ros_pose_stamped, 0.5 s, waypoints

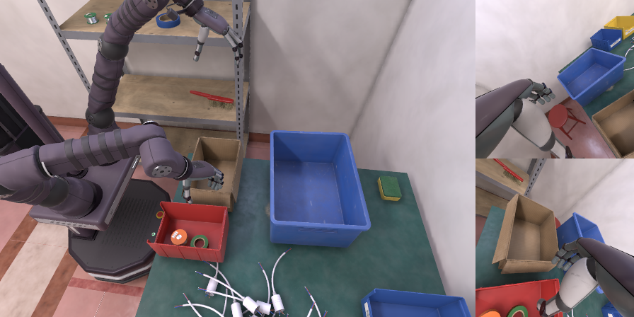R 606 -172 206, 5 -17 -98, 56 82 -11, 72, tips 15 -2 139, 21 86 141, 4 85 140, -13 86 136, -27 89 121. L 615 168 467, 0 0 -100, -100 0 0, 114, tips 15 24 137, 21 -109 141, 4 -109 140, -13 -110 136, -28 -111 118. Camera 799 -603 933, -10 62 -78, 99 13 -2
right_pose: {position: {x: 0.6064, y: -0.1720, z: 0.2064}, orientation: {x: 0.289, y: 0.953, z: -0.075, w: 0.048}}
right_gripper: {position: 0.0723}
right_thumb: {thumb_x: 0.0152, thumb_y: -0.0018, thumb_z: 0.1395}
right_index: {index_x: 0.0206, index_y: 0.0857, index_z: 0.1408}
right_middle: {middle_x: 0.0037, middle_y: 0.0852, middle_z: 0.1405}
right_ring: {ring_x: -0.0126, ring_y: 0.0861, ring_z: 0.1356}
right_little: {little_x: -0.0275, little_y: 0.0887, little_z: 0.1212}
left_pose: {position: {x: 0.6152, y: 0.1681, z: 0.4668}, orientation: {x: 0.707, y: -0.707, z: 0.000, w: 0.000}}
left_gripper: {position: 0.1142}
left_thumb: {thumb_x: 0.0151, thumb_y: 0.0244, thumb_z: 0.1374}
left_index: {index_x: 0.0210, index_y: -0.1092, index_z: 0.1406}
left_middle: {middle_x: 0.0040, middle_y: -0.1093, middle_z: 0.1405}
left_ring: {ring_x: -0.0125, ring_y: -0.1100, ring_z: 0.1359}
left_little: {little_x: -0.0281, little_y: -0.1111, little_z: 0.1181}

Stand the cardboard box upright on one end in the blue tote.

right_pose: {position: {x: 0.6070, y: -0.1647, z: 0.2038}, orientation: {x: 0.250, y: 0.963, z: -0.087, w: 0.044}}
right_gripper: {position: 0.0522}
right_thumb: {thumb_x: 0.0152, thumb_y: 0.0102, thumb_z: 0.1395}
right_index: {index_x: 0.0206, index_y: 0.0737, index_z: 0.1408}
right_middle: {middle_x: 0.0037, middle_y: 0.0732, middle_z: 0.1405}
right_ring: {ring_x: -0.0126, ring_y: 0.0741, ring_z: 0.1356}
right_little: {little_x: -0.0275, little_y: 0.0787, little_z: 0.1202}
left_pose: {position: {x: 0.6151, y: 0.1682, z: 0.4668}, orientation: {x: 0.707, y: -0.707, z: 0.000, w: 0.000}}
